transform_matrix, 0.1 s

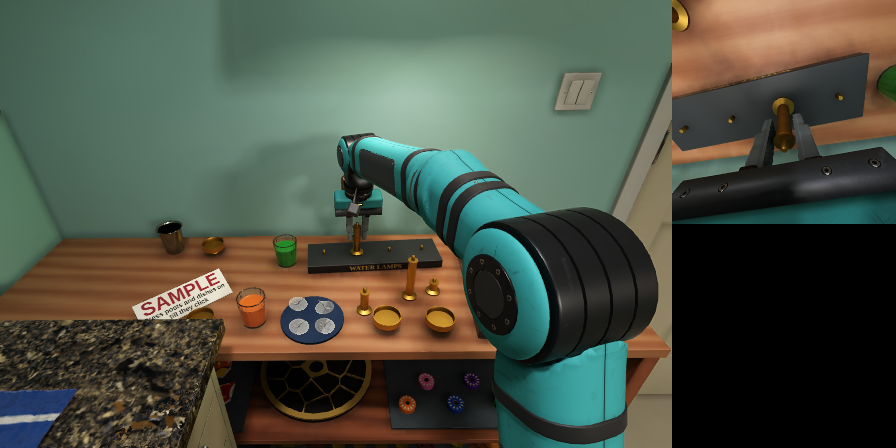R 843 138 82, 9 0 -100, 1 100 0, 24. Base. Camera 46 242 609, 85 -5 -53, -8 -100 -2
matrix: -0.996 0.012 0.090 0.843 0.013 1.000 0.000 0.138 -0.090 0.001 -0.996 0.082; gripper: 0.024
base: 0.000 0.000 0.000

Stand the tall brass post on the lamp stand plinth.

matrix: -0.996 0.011 0.089 0.842 0.011 1.000 -0.001 0.138 -0.089 0.000 -0.996 0.083; gripper: 0.038
